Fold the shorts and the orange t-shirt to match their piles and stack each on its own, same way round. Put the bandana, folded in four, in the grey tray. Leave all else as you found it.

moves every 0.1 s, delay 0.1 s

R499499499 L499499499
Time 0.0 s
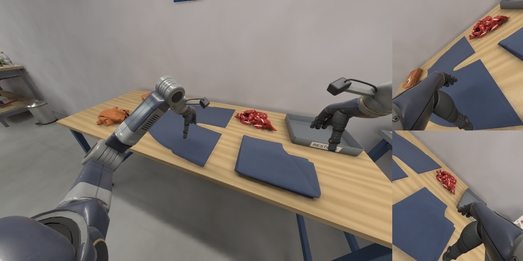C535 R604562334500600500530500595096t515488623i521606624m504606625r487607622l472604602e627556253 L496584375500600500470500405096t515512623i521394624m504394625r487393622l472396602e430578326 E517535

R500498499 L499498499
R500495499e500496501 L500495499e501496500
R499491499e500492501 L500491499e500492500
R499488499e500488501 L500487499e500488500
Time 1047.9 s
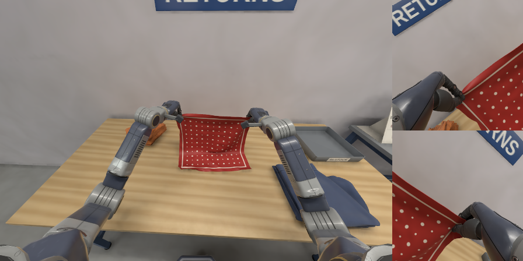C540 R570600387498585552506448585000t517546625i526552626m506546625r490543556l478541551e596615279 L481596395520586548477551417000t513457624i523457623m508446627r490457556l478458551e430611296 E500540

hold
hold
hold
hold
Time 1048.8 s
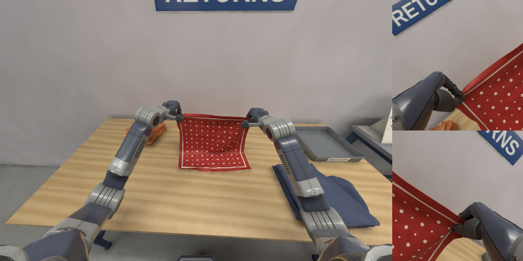C540 R570600387498585552506448585000t517546625i526552626m506546625r490543556l478541551e596614279 L481596395520586548477551417000t513457624i523457623m508446627r490457556l478458551e430611296 E500540

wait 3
R500500499
R500502502 L500502500
R500505506501500500500 L500505501501500500500
R500508510501499499500 L500509502
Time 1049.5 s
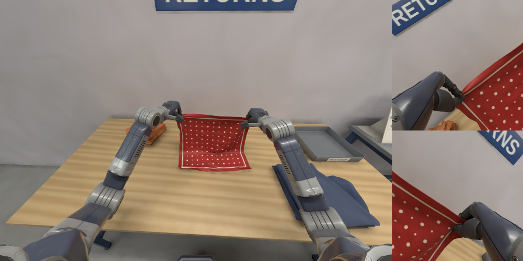C540 R570601389498585552506448585000t517546625i526552626m506546625r490543556l478541551e596615279 L481597395520585548477552417000t513457624i523457623m508446627r490457556l478458551e430611296 E500540

R501512513501499499500 L500512503502500500500
R500513514502499499500 L500513504
R500513513502499499500 L500513504502500500500
R501513512502499499500 L500513504
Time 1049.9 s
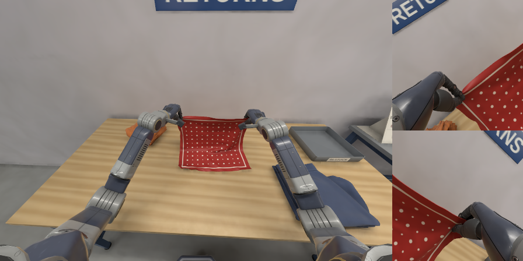C540 R571606395498584554504446584000t517546625i526551626m506546625r490543556l478541551e595615280 L482602397520584550477553419000t513457624i523457623m508446627r490457556l478458551e431614293 E500540

R501513512502499499500 L500513504502499499500
R500514512502499499500 L500514505502499499500
R500514512502499499500 L500514505502500500500
R500514511502499499500 L500515505502500500500
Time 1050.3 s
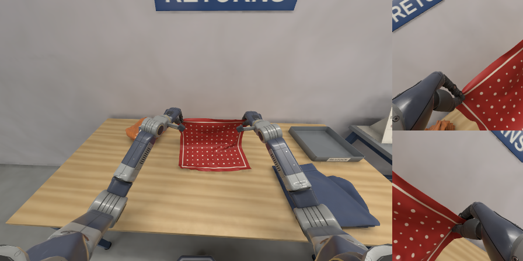C540 R571613401499583556502444583000t517546625i526551626m506546625r490543556l478541551e593615281 L482608400521583552478556420000t513457624i523457623m508446627r490457556l478458551e432616291 E500540

R499514511502499500500 L500515505502500500500
R500515510503499500500 L500516506502500500500
R500515510503499500500 L500516507503500499500
R499516511503499500500 L500516508503500499500
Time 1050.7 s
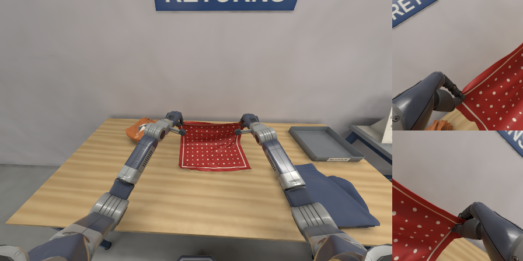C540 R571620406499581558500442581000t517546625i526551626m506546625r490543556l478541551e592616282 L482615403521581554478558422000t513457624i523457623m508446627r490457556l478458551e433618290 E500540

R499517511503499500500 L500517509503500499500
R500518510503499500500 L499517509503500499500
R499517510503499500500 L498518508503500499500
R499517508503499500500 L498518508503500499500
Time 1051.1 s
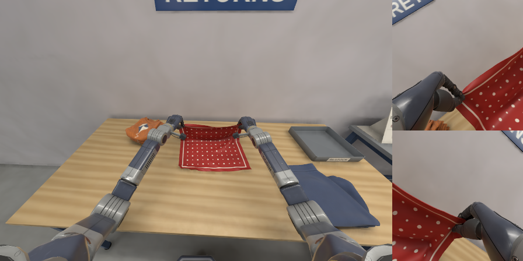C540 R571627411497579561499439579000t517545625i526551626m506546625r490543556l478541551e589616283 L482623408522579558479561424000t513457624i523457623m508446627r490457556l478458551e434619289 E500540

R499517506504499500500 L499518507503500499500
R499517504503499500500 L499517504503500499500
R500516502503499500500 L500518501503500499500
R500516499 L499519498503499499500
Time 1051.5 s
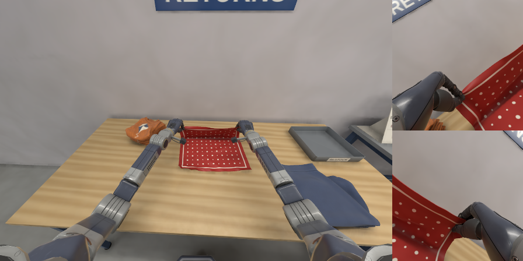C540 R571635414497576565498435576000t517545625i526551626m506546625r490543556l478541551e587617284 L482631411523576561479565427000t513457624i523457623m508446627r490457556l478458551e435619289 E500540

R499518497502500500500 L500520495503500499500
R500517497502499500500 L500521493503500499500
R500517496502499500500 L499520492503500500500
R501514495 L500519490503500500500
